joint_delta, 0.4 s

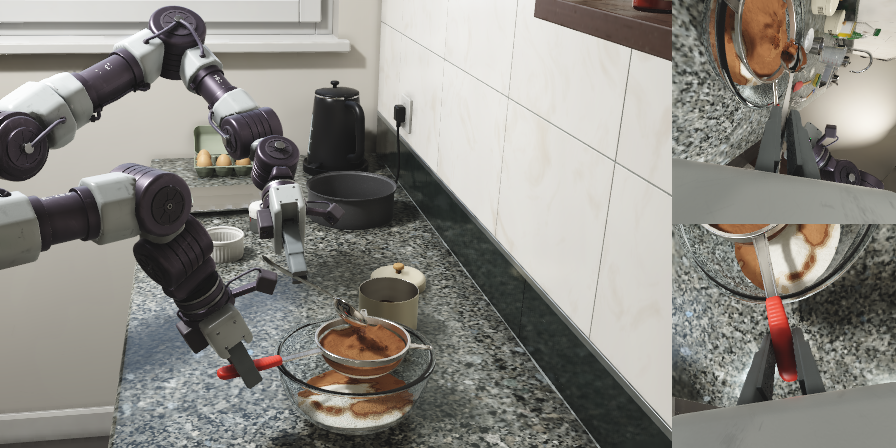R joints 94 -15 -90 68 -66 -4 -72, 512 254 83, 17 39 -91, 91 -42 0, 22. L joints 5 111 -35 115 5 21 -10, 489 391 169, 66 -55 -51, 33 -40 86, 9. Torso joints 737. Camera 1146 -459 669, -54 76 -36, 81 58 2

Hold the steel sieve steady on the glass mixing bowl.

R499500500500501500499478 L561454410481584529625491
